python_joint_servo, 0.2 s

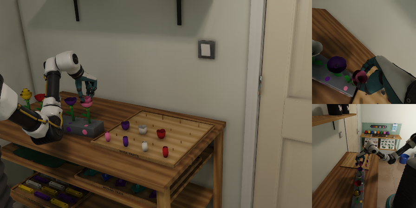R joints 39 15 94 -2 -97 22, 570 -370 181, 0 0 -100, 88 -48 0, 34, tips 15 21 125, 24 69 125, 6 70 125, -10 42 60, -22 40 54. Torso joints 380. Base. Camera -880 -610 693, 93 -5 -37, -7 -100 -5
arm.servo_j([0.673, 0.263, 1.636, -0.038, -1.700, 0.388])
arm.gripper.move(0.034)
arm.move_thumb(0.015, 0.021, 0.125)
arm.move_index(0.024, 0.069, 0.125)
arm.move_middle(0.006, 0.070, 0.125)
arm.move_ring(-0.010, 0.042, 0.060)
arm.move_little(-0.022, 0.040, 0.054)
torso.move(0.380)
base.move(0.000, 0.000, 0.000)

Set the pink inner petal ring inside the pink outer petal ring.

arm.servo_j([0.663, 0.263, 1.634, -0.037, -1.687, 0.391])
arm.gripper.move(0.019)
arm.move_thumb(0.015, 0.026, 0.123)
arm.move_index(0.024, 0.067, 0.124)
arm.move_middle(0.006, 0.068, 0.124)
arm.move_little(-0.021, 0.040, 0.054)
